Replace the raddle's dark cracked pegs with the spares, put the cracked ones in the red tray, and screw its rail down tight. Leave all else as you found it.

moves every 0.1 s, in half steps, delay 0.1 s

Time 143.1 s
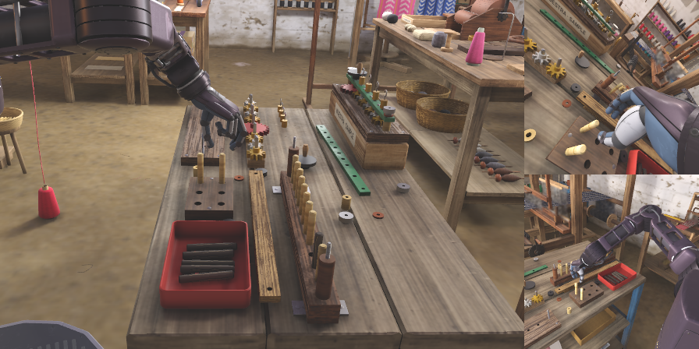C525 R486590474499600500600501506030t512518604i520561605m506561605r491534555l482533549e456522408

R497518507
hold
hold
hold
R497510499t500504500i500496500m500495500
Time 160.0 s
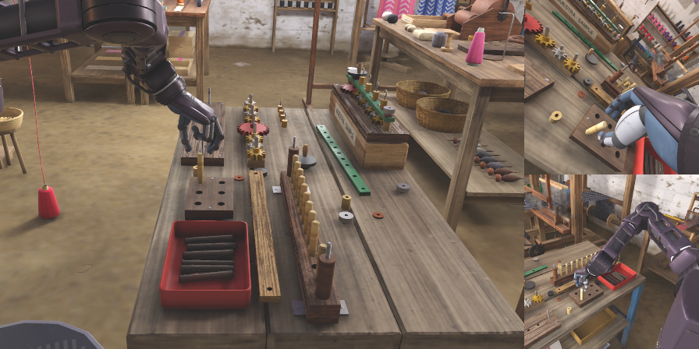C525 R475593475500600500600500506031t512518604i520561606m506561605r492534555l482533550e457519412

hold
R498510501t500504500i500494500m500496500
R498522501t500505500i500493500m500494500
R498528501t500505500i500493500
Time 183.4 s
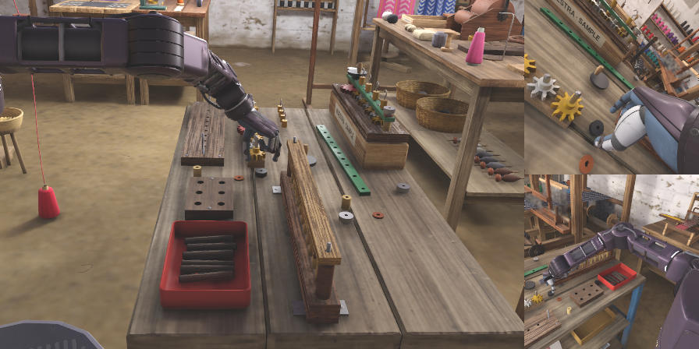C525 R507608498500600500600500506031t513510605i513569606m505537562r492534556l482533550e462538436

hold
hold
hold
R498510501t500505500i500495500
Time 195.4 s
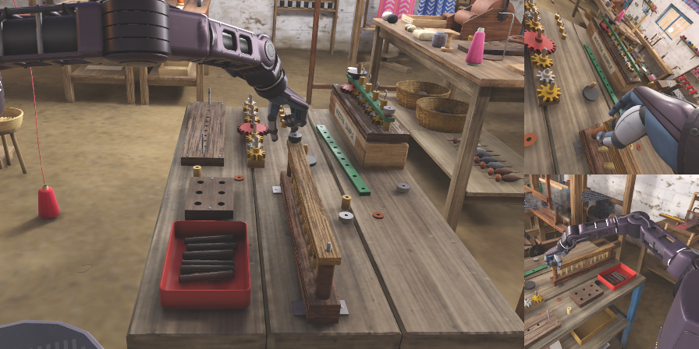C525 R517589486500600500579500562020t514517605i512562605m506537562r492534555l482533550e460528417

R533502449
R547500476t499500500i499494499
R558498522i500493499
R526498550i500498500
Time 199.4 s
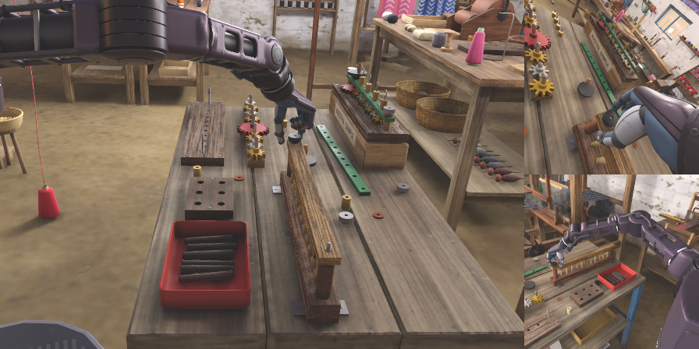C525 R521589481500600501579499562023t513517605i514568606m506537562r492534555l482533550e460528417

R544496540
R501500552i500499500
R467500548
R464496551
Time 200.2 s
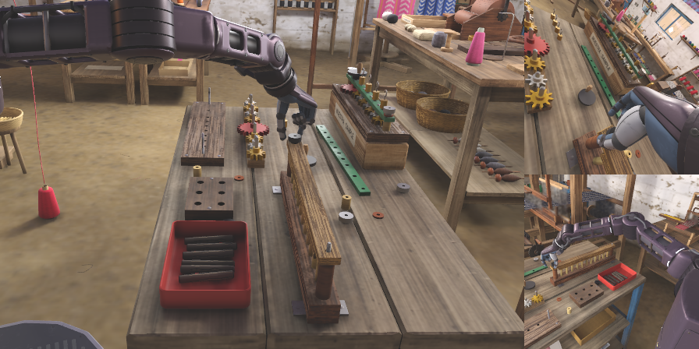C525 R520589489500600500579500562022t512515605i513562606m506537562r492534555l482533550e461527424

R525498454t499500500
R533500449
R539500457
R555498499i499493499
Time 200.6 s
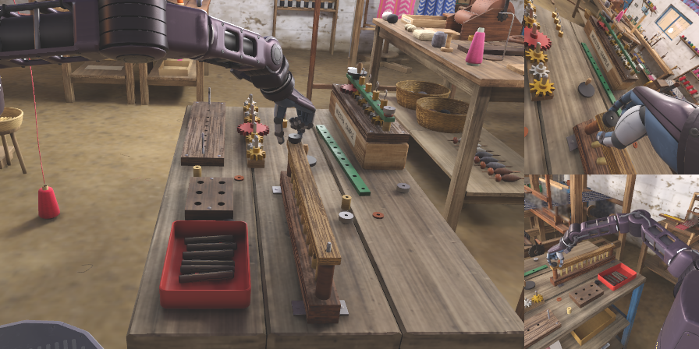C525 R521589481500600501579499562023t513517605i514568606m506537562r492534555l482533550e460527417

R544496540t499500500
R502500554i500500499
R467500548i500501500
R464496551
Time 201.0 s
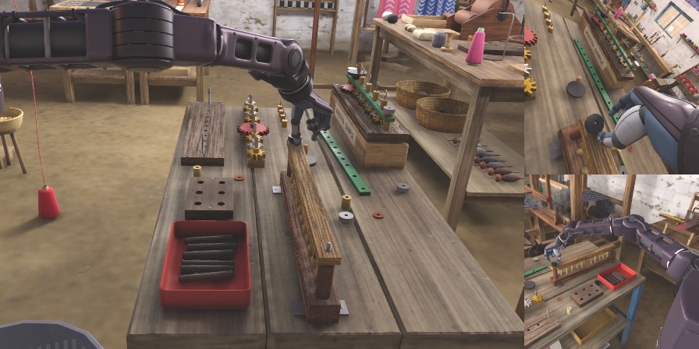C525 R528589483500600500579500562020t511516604i513561605m506537562r492534555l482533550e461531424

R457496541t509501501
R437496506t514503501e491464468
R446498473t515509500
R491500453t503503500
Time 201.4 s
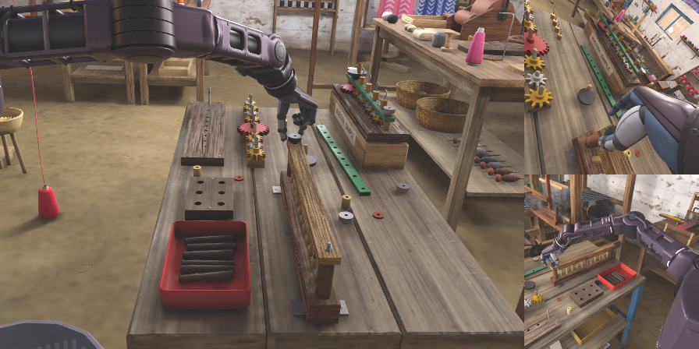C525 R520589488500600500579500562023t512514605i513562605m506537562r492534555l482533550e461527424

R527500453t498500500
R532500447
R542500455
R567502489
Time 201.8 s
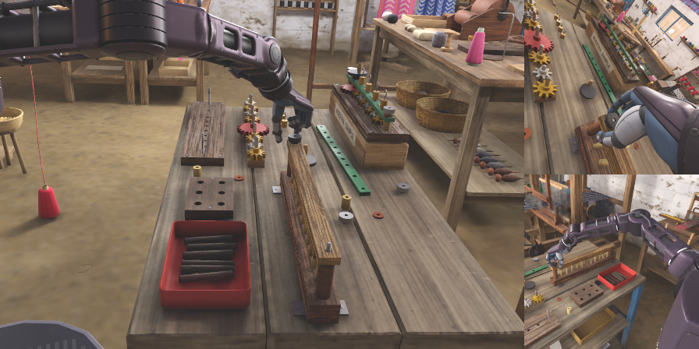C525 R520588482500600501578499563022t514517605i517566606m506537562r492534555l482533550e460526418

R549500534i498494499
R500500550
R464496551i500499500
R462496552
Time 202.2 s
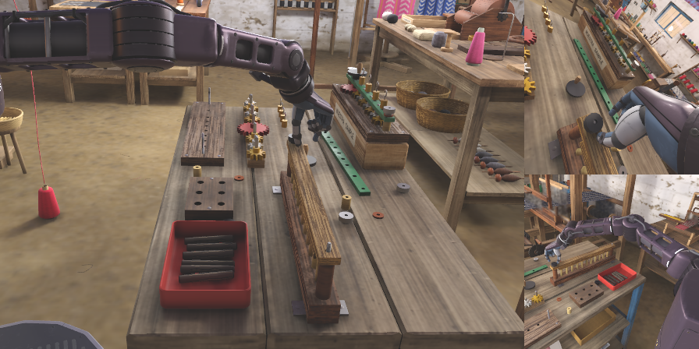C525 R528589483499600500579500562021t512516605i512562605m506537562r492534555l482533550e461531424

R475496538
R484498498t510506500
R491498465t508510500
R494498463t504507499
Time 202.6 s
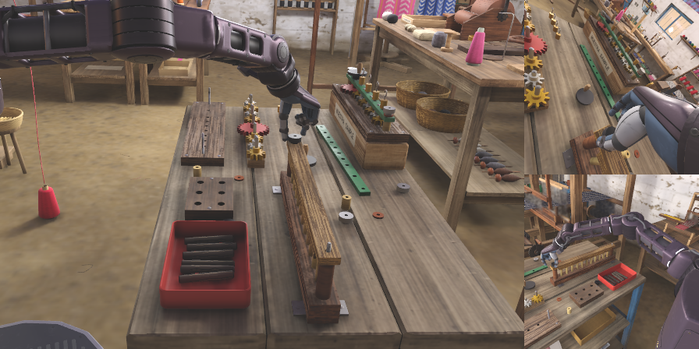C525 R523589488500600500579500562023t512513605i513562605m506537562r492534555l482533550e461528425

R496498483
Rt499500500
Rt497498500
R497498502500498500500t497502500i500495500
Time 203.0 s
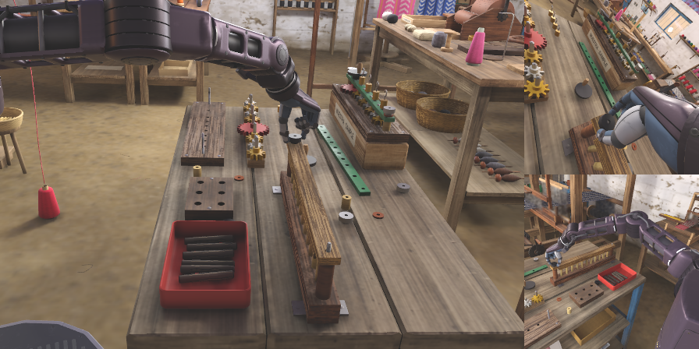C525 R523589483500600501579500562017t516520604i513562605m506537562r492534555l482533550e460528421

R497498499500490500500t498503500
R498498501500482500500i500495500
R495500503500476500500t500503500i500495500e503546486
R494500502t500503500i500499500e503554483
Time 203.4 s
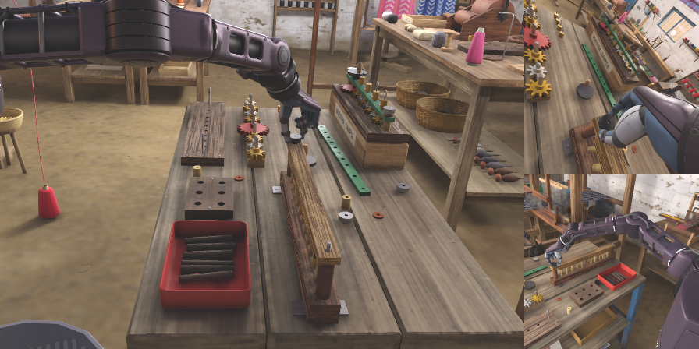C525 R523589483500600501575500566014t513521604i513558605m506537562r492534555l482533550e461529420

R495500496499492498500t501508499i501491498l500500499
Rt502520494i504479492m500500498r500500498l500500498
Rt503529487i506468484m500500497
R501498502501508502500t503529487i506467484r500500497l500500498
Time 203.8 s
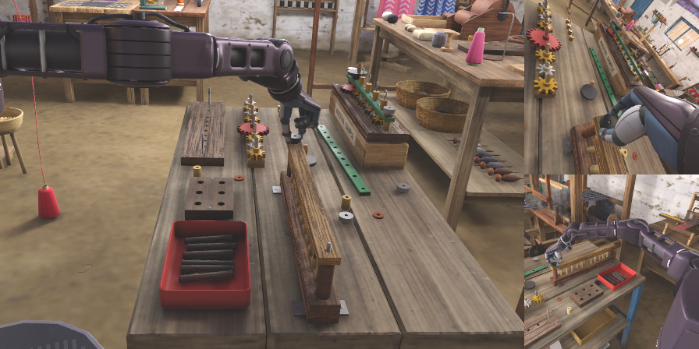C525 R522589483500600500570500571011t513524604i513557606m506537562r492534555l482533549e461536418

R501498502501518502500t503529487i506467484m500500497l501500498
R501498502500528500500i506468484m500500497r500500498
R498498501500532500500t503531486r500500498l501500498
R500498500500534500500i506469485m500500497r500500498l500500498
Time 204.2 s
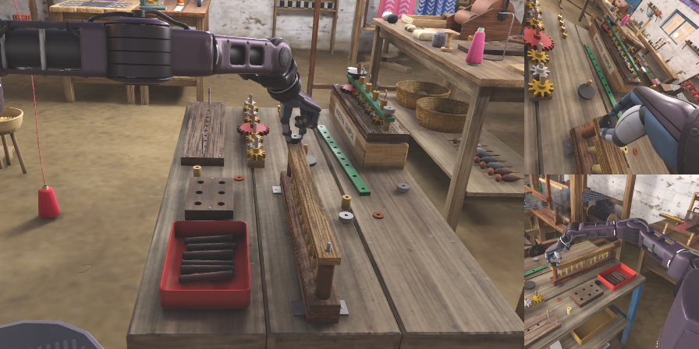C525 R523589484500600500576500565010t512523604i513555605m506537558r492534552l483533547e461535419

R500498500500536500500
R499498498499536498500t508532485m500500498r500500498l500500498
R499498498499536498500i505470485m500500498r500500498
R501498497499532498500
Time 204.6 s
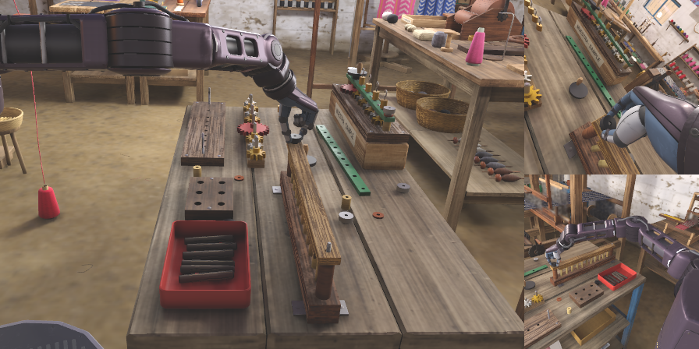C525 R523589484500600501589500546010t508523604i514554605m506537555r492533550l482533545e461532420

R501498497500528500500t512531486m500501498r500501499l500501499
R501498497500526500500
R499498496500526500500t515532485r500501499
R499498496499526498500
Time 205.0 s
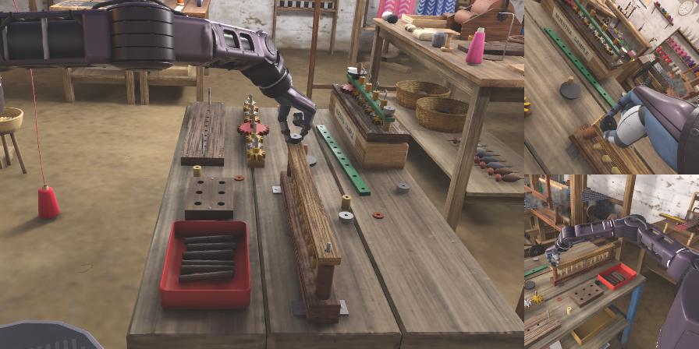C525 R523589484500600501595500530010t506523604i514554605m506538553r492534548l482534543e461531423

R499498496499526498500
R498498497500526500500t516532485i504471486r499501499l500501499
R498498497500526500500
R499498496500526500500t517533485
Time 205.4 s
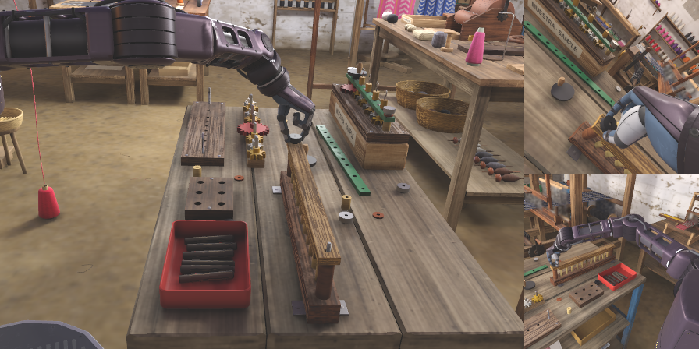C525 R523589484500600501599500515010t506523603i515554605m506538552r492535548l482535543e461530425

R498498497497526499500
R498498497498528501500t518533484r500501500
R498498497500528500500
R498498497500526500500t519533484
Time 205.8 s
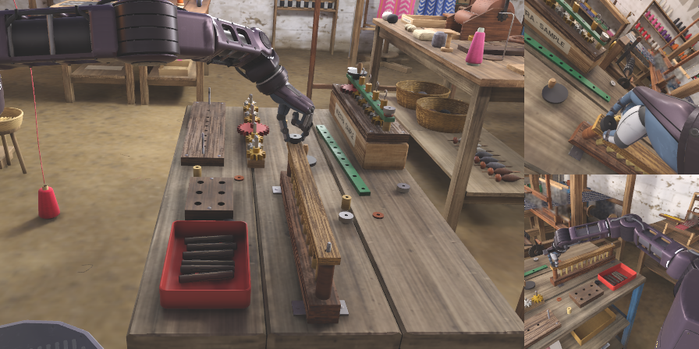C525 R523589484500600500600500500010t506523603i515554605m506538552r491535547l482535542e461530428

R498498497500526500500
R498498497498520501500t520533484
hold
hold
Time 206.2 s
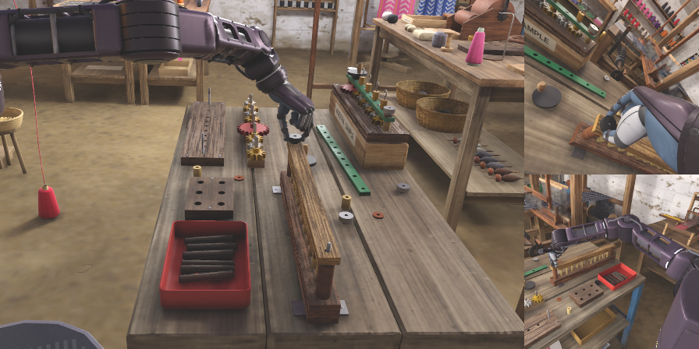C525 R523589484500600501599500485010t506523604i515554605m506538552r491536547l482535542e462530431

Rt517531486i503472486
R498498497499504498500t509515496i500487496
Rt500499500i500501500
Rt500497500i500503500
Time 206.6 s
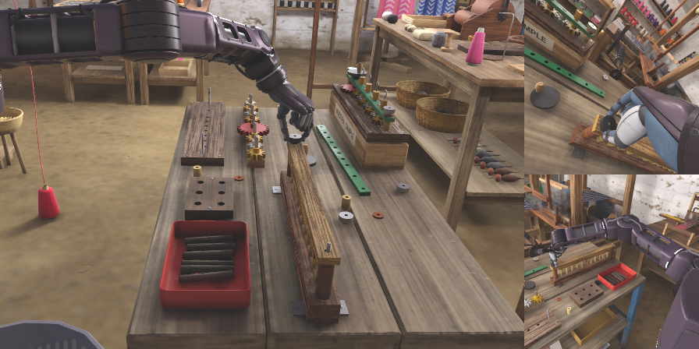C525 R523589484501600500599499484011t505523604i515554605m506538552r491536547l482535542e462530431

Rt501496500i500504500
Rt504487500i500513500m500499503r500499502l500499501
Rt505486501i498516500m500499506r500499503l500498504
Rt505491501i498510500m500499507r500497504l500499503
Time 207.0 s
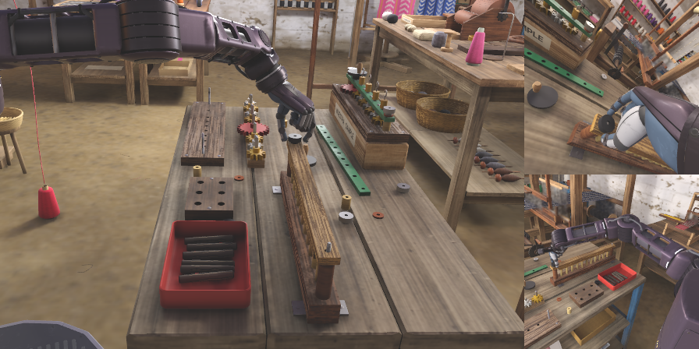C525 R523589483501600500599499483023t507515604i515563606m506537554r491535548l482535543e462530432

Ri498503500m500499506r500499505l501499505
Rt503500500m500500504
Rr500501503l501499503
Rr500500502
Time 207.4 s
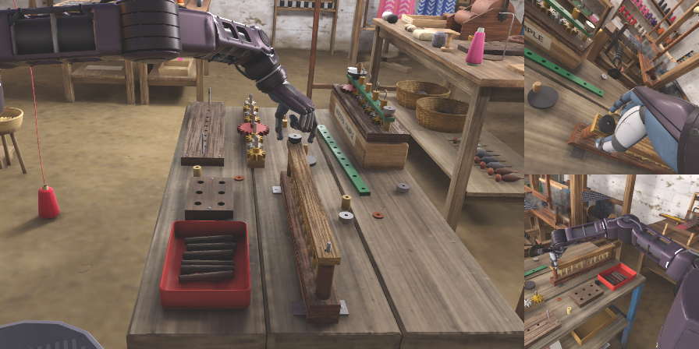C525 R523589483501600500599499483032t512509604i513570606m506536561r491534554l482533548e462530432

Rl500500501
Rr500500501l500500501
Rm499500501
R496488501
R493474497
R478462486500498500500
R462460468500496500500
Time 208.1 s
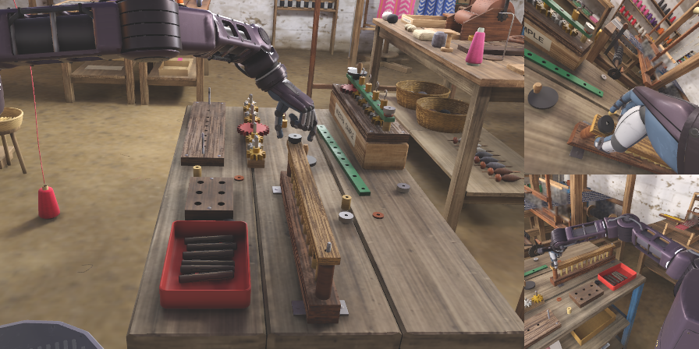C525 R523587483501600500599499483032t513509604i513570606m505537562r492534555l482533550e461529431

R439472445500492500500
R424490426500488500500
R422518415501486502500e472494386
R429540412499484503500
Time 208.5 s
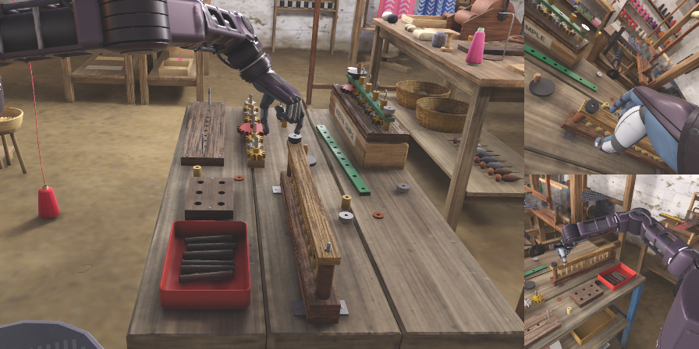C525 R513582474501600500599499488032t513509604i513570606m505537562r492534555l482533550e459524416

R438558414499484503500
R444566412498484501500
R446572411500484500500
R446572411500484500500
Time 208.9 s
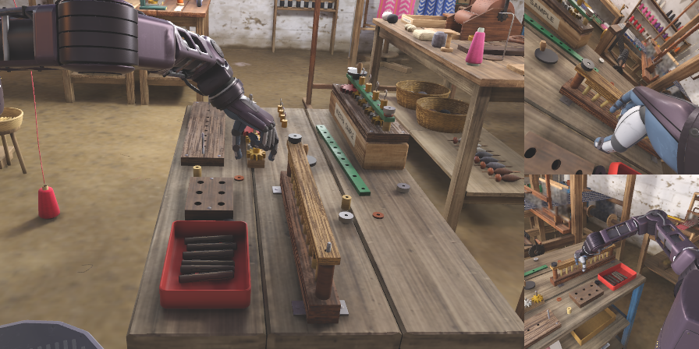C525 R501591457501600500600499498032t513509604i513570606m505537562r492534555l482533550e453528397

R452570424500488500500
R464566442
R479558466
R489548483e493526490
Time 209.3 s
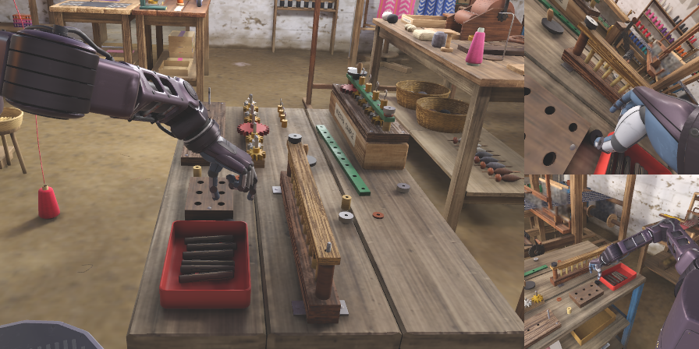C525 R493604443501600501600499506032t513509604i513570606m505537562r492534555l482533550e444536383

R497530495e499520496
hold
hold
hold
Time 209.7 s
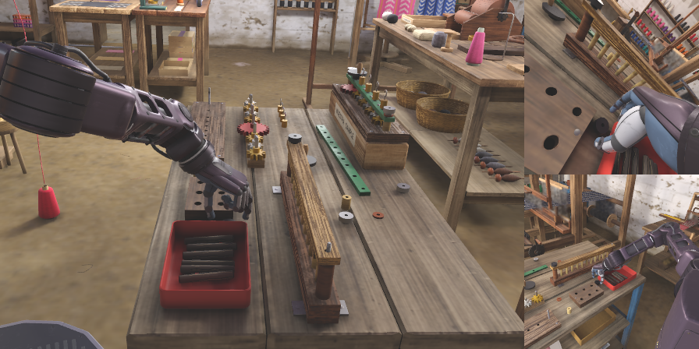C525 R492611440501600501600499506032t513509604i513570606m505537562r492534555l482533550e443539381

R497510502t500505500i500496500
R498522501
R498528501t500505500i500496500
R499522503t500504500i500495500
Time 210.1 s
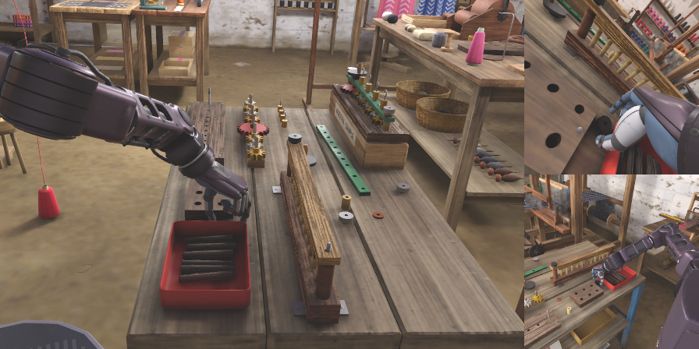C525 R491614440501600500600499506027t513512604i513567606m505537562r492534555l482533550e444540382

Rt500504500i500495500
R498504501t500504500i500494500
Rt500504500i500494500
Rt500504500i500494500
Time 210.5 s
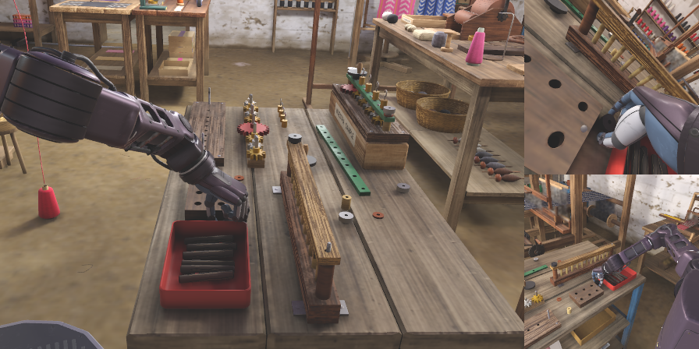C525 R492616441501600501600499506020t513517604i513561606m505537562r492534555l482533550e444541383

Rt500504500i500494500
Rt500504500i500494500
Rt500504500i500493500
R498498501t500504499i500494498
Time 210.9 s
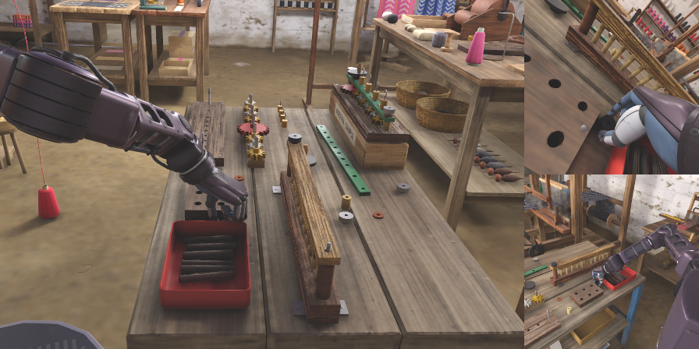C525 R492616440501600500600499506014t513520605i513556606m505537562r492534555l482533550e444541383

R498488501t500510498i501490497m501500498r500500498l500500498
R498476501t501514496i502487495m501500497l501500498
R498454501t501515496r500500497
R501438497t501516496i502486495m500500497l501501498
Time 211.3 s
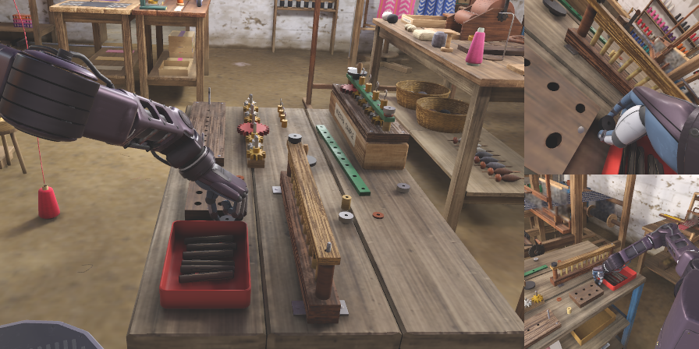C525 R492613440501600500600499506012t513520604i513554605m506537560r492534554l482533548e444541382

R511418481m500500497r500500498
R521412459r500500498l500500498
R532418433500504500500t501514497m500500497r500500498l500500498
R538436417500510500500
